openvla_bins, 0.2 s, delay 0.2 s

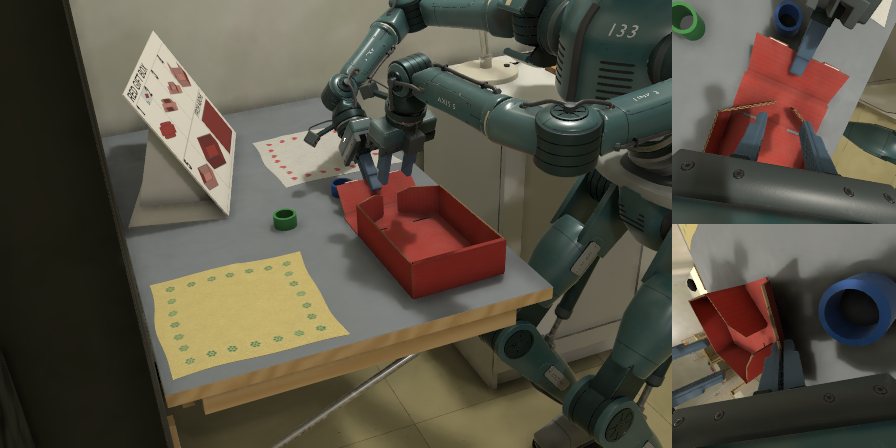R 73 -74 1499, 32 90 -29, -19 36 91, 2. L 106 -92 1394, -7 70 71, 85 -33 40, 40. Base. Camera 1488, -7 -87 -49

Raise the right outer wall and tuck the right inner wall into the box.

128 128 128 128 128 128 7 125 137 143 130 134 133 94 128 128 128
